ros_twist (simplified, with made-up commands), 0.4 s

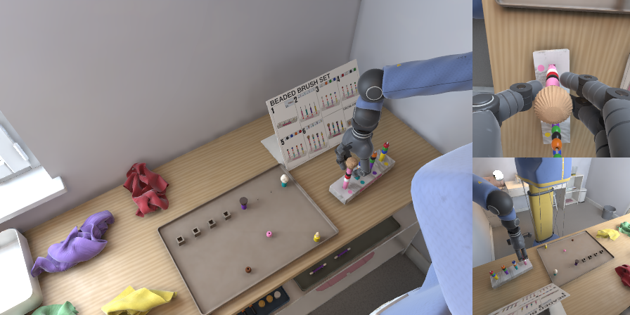R 537 -543 159, 0 0 -100, 99 -17 0, 21, tips 0 -23 177, 15 20 178, -15 21 178. Base. Camera 133 215 1258, 50 -36 -79, -64 -77 -6

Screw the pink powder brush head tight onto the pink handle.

twist: {linear: {x: 0.000, y: -0.004, z: 0.000}, angular: {x: 0.00, y: 0.00, z: 1.75}}
gripper: {position: 0.021}
thumb: {thumb_x: 0.000, thumb_y: 0.000, thumb_z: 0.000}
index: {index_x: 0.000, index_y: 0.003, index_z: 0.000}
middle: {middle_x: 0.000, middle_y: 0.000, middle_z: 0.000}
cmd_vel: {linear: {x: 0.000, y: 0.000}, angular: {z: 0.000}}
